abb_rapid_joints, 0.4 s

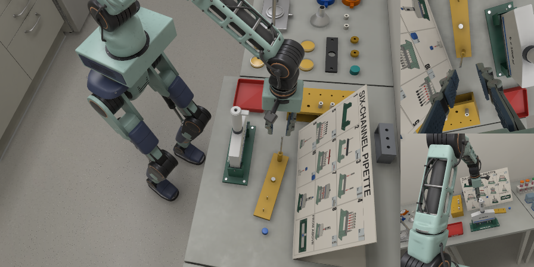R joints 9 41 11 87 -9 53 72, 591 -17 182, 0 0 -100, -93 -38 0, 37. Torso joints 381. Base. Camera 808 -535 1079, -38 37 -85, 83 55 -13
MoveAbsJ [9.3,41.1,11.1,86.5,-9.1,53.0,72.5], vmax, fine, tool0;
g_MoveTo 37.2;
Set_torso [380.6];
Set_base [0.0,0.0,0.0];

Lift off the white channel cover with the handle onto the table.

MoveAbsJ [9.6,27.1,12.1,96.7,-6.4,56.8,72.6], vmax, fine, tool0;
g_MoveTo 50.0;
Set_base [-0.2,-0.1,0.0];
